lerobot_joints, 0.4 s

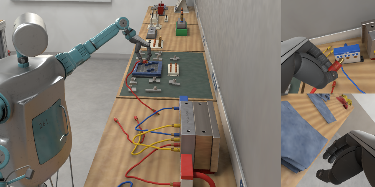R joints 42 114 -55 141 55 -79 114, 273 -505 238, 0 0 -100, 34 -94 0, 27, tips 15 26 124, 21 68 125, 4 68 125. L joints 128 111 -86 75 85 -88 7, 257 710 355, 15 -31 -94, -79 -61 8, 9, tips 17 -36 122, 16 -62 124, 4 -58 123. Torso joints 402. Base. Camera 859 -1085 981, -30 87 -40, 95 33 0
{"right_j1.pos": 42.2, "right_j2.pos": 113.9, "right_j3.pos": -55.2, "right_j4.pos": 140.6, "right_j5.pos": 54.9, "right_j6.pos": -79.1, "right_j7.pos": 113.6, "right_grip.pos": 29, "right_thumb_x.pos": 14.9, "right_thumb_y.pos": 25.7, "right_thumb_z.pos": 124.4, "right_index_x.pos": 20.9, "right_index_y.pos": 67.7, "right_index_z.pos": 125.3, "right_middle_x.pos": 4.0, "right_middle_y.pos": 68.4, "right_middle_z.pos": 125.0, "left_j1.pos": 127.9, "left_j2.pos": 111.0, "left_j3.pos": -86.1, "left_j4.pos": 75.4, "left_j5.pos": 84.9, "left_j6.pos": -87.9, "left_j7.pos": 7.1, "left_grip.pos": 9, "left_thumb_x.pos": 16.9, "left_thumb_y.pos": -36.3, "left_thumb_z.pos": 122.3, "left_index_x.pos": 16.1, "left_index_y.pos": -62.2, "left_index_z.pos": 124.4, "left_middle_x.pos": 4.2, "left_middle_y.pos": -58.1, "left_middle_z.pos": 123.5, "t1.pos": 402.4, "forward.pos": 0.0, "left.pos": 0.0, "turn_left.pos": 0.0}

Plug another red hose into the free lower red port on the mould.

{"right_j1.pos": 42.2, "right_j2.pos": 113.9, "right_j3.pos": -55.2, "right_j4.pos": 140.5, "right_j5.pos": 54.9, "right_j6.pos": -79.0, "right_j7.pos": 113.5, "right_grip.pos": 29, "right_thumb_x.pos": 14.9, "right_thumb_y.pos": 25.7, "right_thumb_z.pos": 124.4, "right_index_x.pos": 20.9, "right_index_y.pos": 67.7, "right_index_z.pos": 125.3, "right_middle_x.pos": 4.0, "right_middle_y.pos": 68.4, "right_middle_z.pos": 125.0, "left_j1.pos": 127.1, "left_j2.pos": 97.7, "left_j3.pos": -65.8, "left_j4.pos": 67.2, "left_j5.pos": 80.6, "left_j6.pos": -107.0, "left_j7.pos": 15.5, "left_grip.pos": 0, "left_thumb_x.pos": 20.3, "left_thumb_y.pos": -69.0, "left_thumb_z.pos": 105.0, "left_index_x.pos": 20.3, "left_index_y.pos": -36.9, "left_index_z.pos": 113.2, "left_middle_x.pos": 4.8, "left_middle_y.pos": -49.1, "left_middle_z.pos": 119.3, "t1.pos": 402.5, "forward.pos": 0.0, "left.pos": 0.0, "turn_left.pos": 0.0}
